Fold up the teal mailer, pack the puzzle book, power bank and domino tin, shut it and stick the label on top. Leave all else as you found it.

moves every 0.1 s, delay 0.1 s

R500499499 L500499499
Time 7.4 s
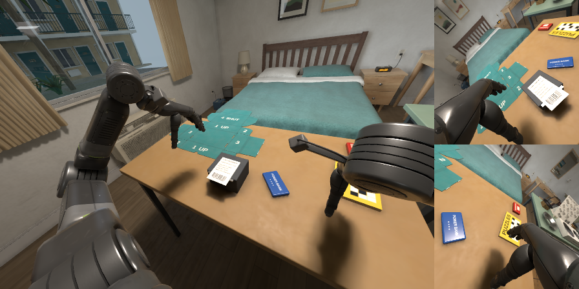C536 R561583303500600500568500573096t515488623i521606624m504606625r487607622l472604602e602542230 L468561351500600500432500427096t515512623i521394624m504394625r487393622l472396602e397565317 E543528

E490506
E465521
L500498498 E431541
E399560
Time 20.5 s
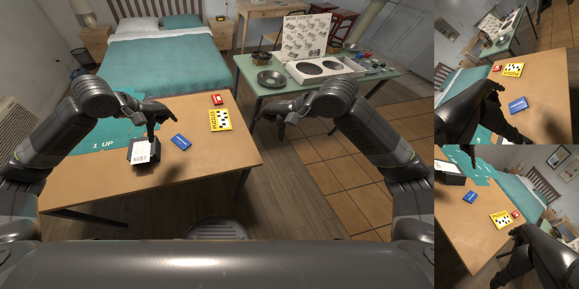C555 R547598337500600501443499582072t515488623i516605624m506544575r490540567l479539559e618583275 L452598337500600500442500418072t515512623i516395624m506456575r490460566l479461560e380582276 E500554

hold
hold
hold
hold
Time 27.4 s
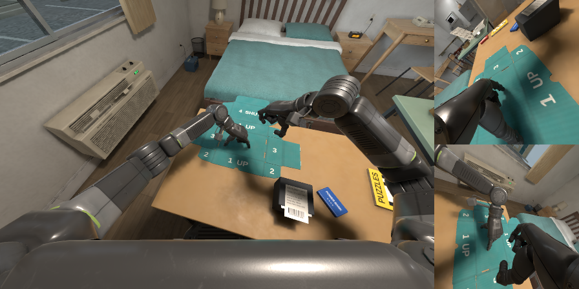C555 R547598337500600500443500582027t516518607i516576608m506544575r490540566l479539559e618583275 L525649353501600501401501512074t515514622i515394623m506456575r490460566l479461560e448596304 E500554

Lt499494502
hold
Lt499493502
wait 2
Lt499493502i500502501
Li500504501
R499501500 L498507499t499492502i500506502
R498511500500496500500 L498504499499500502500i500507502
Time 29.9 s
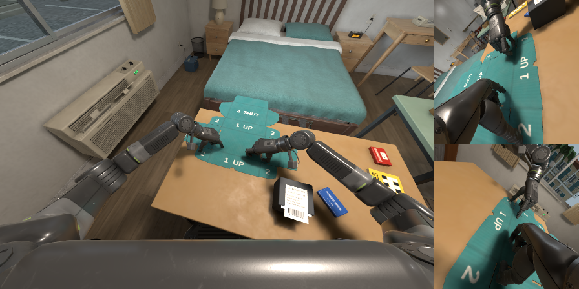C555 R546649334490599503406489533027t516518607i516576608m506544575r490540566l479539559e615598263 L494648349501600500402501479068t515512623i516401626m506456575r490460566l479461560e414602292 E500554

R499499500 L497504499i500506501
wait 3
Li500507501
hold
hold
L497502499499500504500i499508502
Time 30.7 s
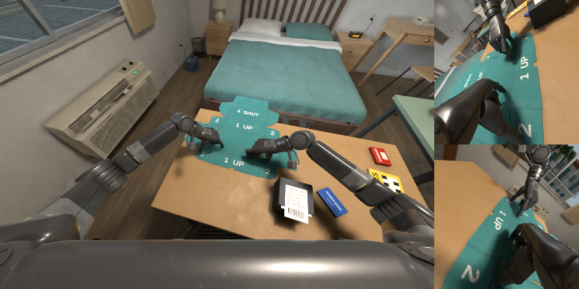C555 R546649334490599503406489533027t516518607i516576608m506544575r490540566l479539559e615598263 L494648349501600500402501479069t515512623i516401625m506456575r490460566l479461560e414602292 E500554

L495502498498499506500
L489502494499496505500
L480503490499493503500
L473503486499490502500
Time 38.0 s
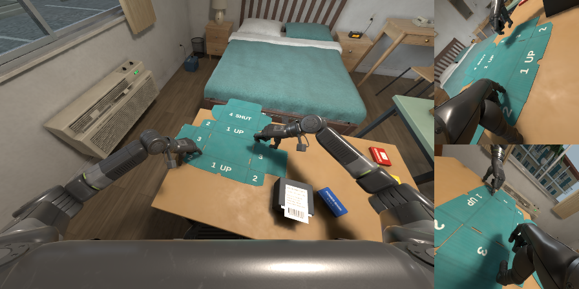C555 R557640351487599506410486541027t516518607i516576608m506544575r490540566l479539559e614595269 L469648335502600501416502446068t515512623i515401626m506456575r490460566l479461560e390602271 E500554

R525522533501506502500
R516531523501506501500
R504527512501504500500 L497504499499499502500
R496515506 L497503499
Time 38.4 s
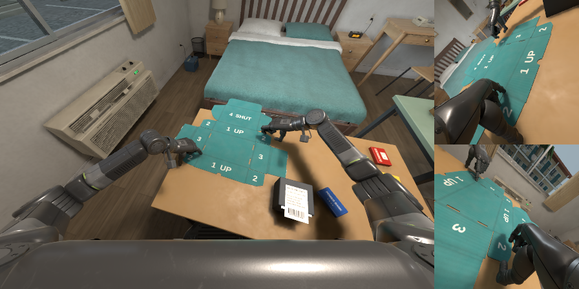C555 R567648365484599507414483549027t516518607i516576608m506544575r490540566l479539559e607597277 L469648335502600501416502446068t515512623i516401626m506456575r490460566l479461560e390602271 E500554

R493506502 L498502499496499505500
R491501504500499499500 L497501498495499508500i499506501
R486501510500496500500 L494502494496496506500
R481500516500493500500 L490503490497492503500
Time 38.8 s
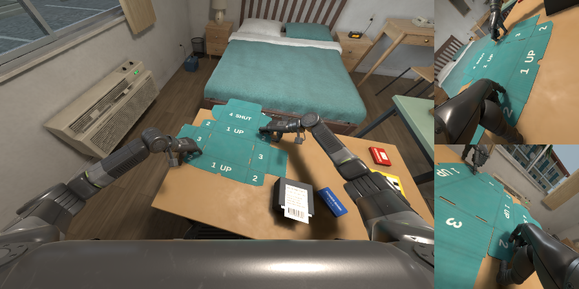C555 R566652367485599508415483549027t516518607i516576608m506544575r490540566l479539559e604599279 L469647335497600498416497446068t515512623i515401626m506456575r490460566l479461560e392602273 E500554

R476501520500490500500 L488504487498489502500
R472501522500489500500 L487504486498489502500
R470501523500489500500 L487504485498488502500
R470501522500489500500 L487504485498488502500
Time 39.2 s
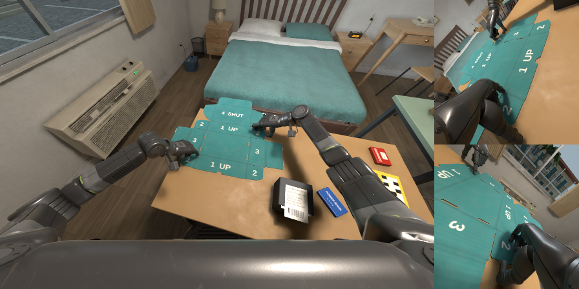C555 R557651375484599506409483538027t516518607i516576608m506544575r490540566l479539559e593596291 L466647331497600497424496435068t515512623i514401625m506456575r490460566l479461560e389602269 E500554

R471501519500490500500 L489504487498490502500i501506501
R476501514500492500500t501500500 L491503490498492502500
R486501507501495500500 L494503493498495502500i502507502
hold
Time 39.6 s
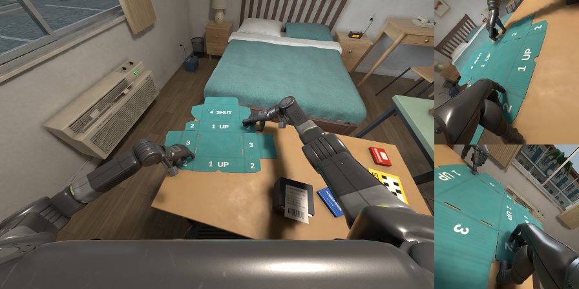C555 R546651383484599504405483525027t516518607i516576608m506544575r490540566l479539559e576587305 L463647327497600497434496425069t515512623i515401625m506456575r490460566l479461560e386602263 E500554

Li501508502
hold
Li501508501
Li501507501
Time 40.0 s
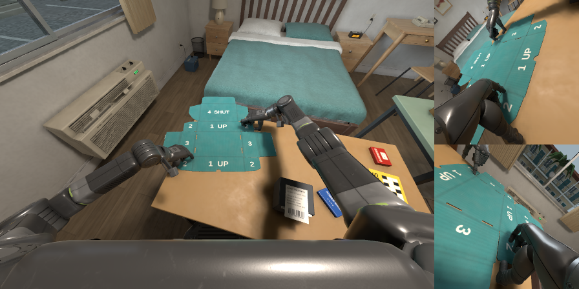C555 R545651384484599504404483523027t516518607i516576608m506544575r490540566l479539559e574586307 L462647326497600496435495424069t515512623i515401626m506456575r490460566l479461560e386602262 E500554

Rt500500499
hold
hold
R503496501499508501500 L498500497i501508502
R506492503499517501500t500499500 L498496497
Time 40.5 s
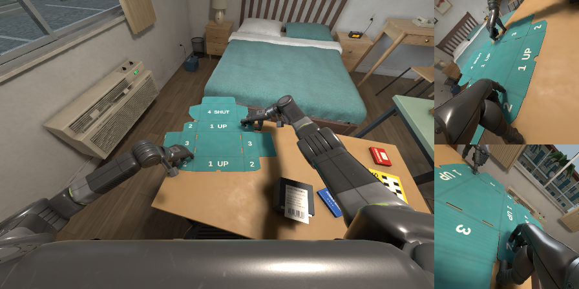C555 R545651384484599504404483524027t516518606i516576608m506544575r490540566l479539559e574586307 L462647326497600496435495424069t515512623i516401625m506456575r490460566l479461560e386602262 E500554

R508489503500520500500 L499493497
R507485497501517500500e534513476 L504491501499502501500i500504501
R504478479501508500500 L516490511500511500500i499491498
R501473462500500499500 L528491520501519498500i499487497
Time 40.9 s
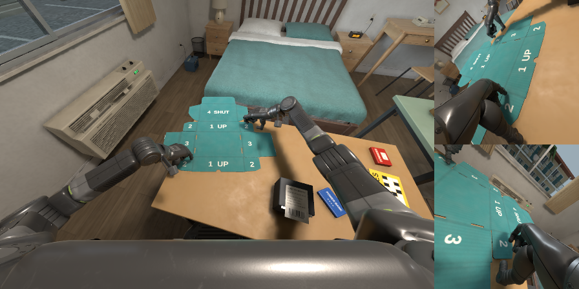C555 R548646384486599508413484547028t516517606i516576608m506544575r490540566l479539559e587593297 L463645326496600495433493426065t515512623i516408627m506456575r490460566l479461560e386601263 E500554

R499479448499495499500 L536490526501523498500i499488497
R497489437499493499500 L539490529501526498500
R497497430498493498500 L541490530502528497500
R497499430498493498500e536496458 L541490530502528497500
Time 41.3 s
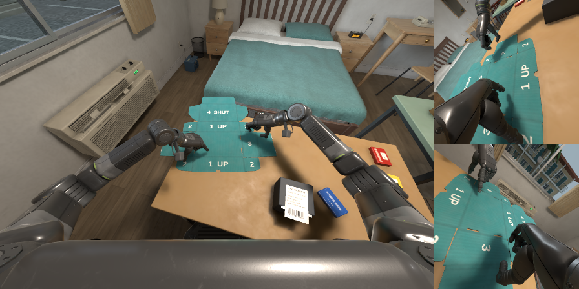C555 R547640361488599507410486542028t516517606i516576608m506544575r490540566l479539559e604596281 L478641338497600497411496454071t515512623i515395624m506456575r490460566l479461560e396601279 E500554

R499512438498493498500 L540499528502523498500
R501529448498493498500 L538512526502517498500
R501529467499495499500 L525520517501510499500
R500513486 L510518507
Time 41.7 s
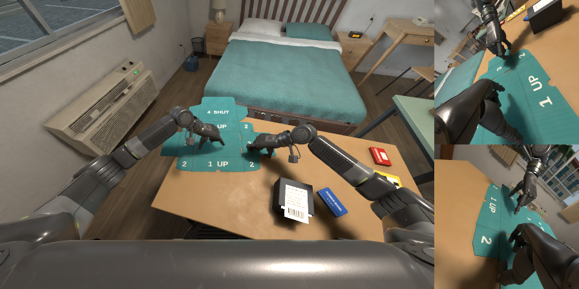C555 R547648337490599503406490534028t516517606i516576608m506544575r490540566l479539559e615596266 L495643350500600500401500483071t515512623i515395624m506456575r490460566l479461560e414600294 E500554

L500518501
L497521499
L498516499
L497514498
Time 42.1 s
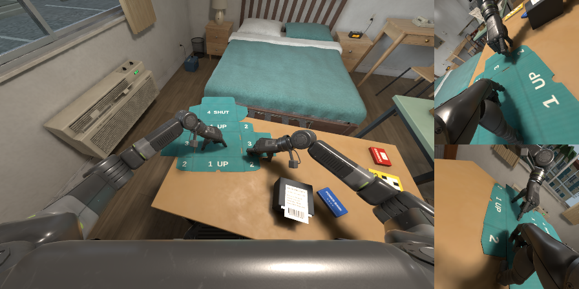C555 R547649335490599504406490533028t516517606i516576608m506544575r490540566l479539559e616596264 L497649351501600500401501485073t515514622i515395624m506456575r490460566l479461560e419602295 E500554

Li500499500
Lt500497501
hold
Lt500496501i500498499
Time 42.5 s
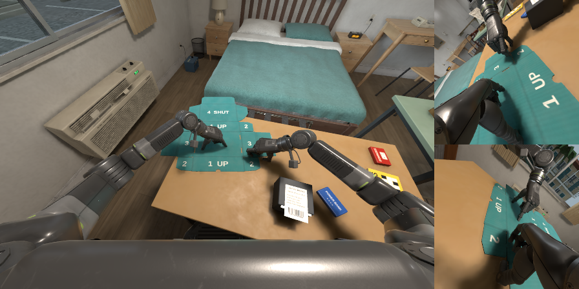C555 R547649336490599504406490533028t516517606i516576608m506544575r490540566l479539559e616596264 L497649352501600501401501485073t515515622i515396624m506456575r490460566l479461560e419602296 E500554

R499500502
Lt500495502i500497499
hold
R500500502 Lt500494502
Lt500494502
Lt500494502i500497499
R499502502 Lt500494502
R497509503 Lt500494502
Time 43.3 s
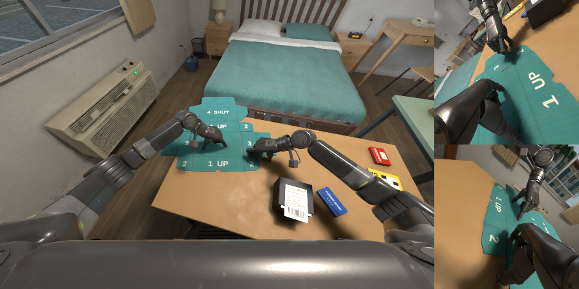C555 R547649336490599504406490533028t516517606i516576608m506544575r490540566l479539559e616596264 L497649352500600501401501485073t515514623i515394624m506456575r490460566l479461560e419602296 E500554

R494513503 Li501498499
R492510502 Lt501493502
R491504502
R491504501 Lt500493502
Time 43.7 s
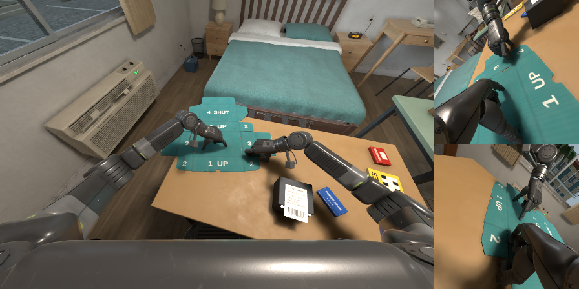C555 R546652337490599504406490533028t516517606i516576608m506544575r490540566l479539559e614598265 L497649352500600501401500485073t515513623i515394623m506456575r490460566l479461560e419602296 E500554

R492503501
R495502500500499503500
R496500500501499506500t500501500
R497497500502500509500t501502500 Lt500492502i501500500
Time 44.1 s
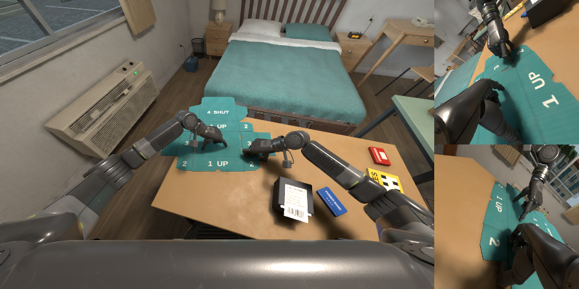C555 R544652337490599504406489532029t516516607i516576608m506544575r490540566l479539559e613599266 L497649352500600501401500485073t515513623i515393623m506456575r490460566l479461560e419602296 E500554

R497493500503500512500
R498490500505500516500t502503499
R498488500506500519500t502504498 Lt500491502i500501500
R497487500506500520500 Li500503501
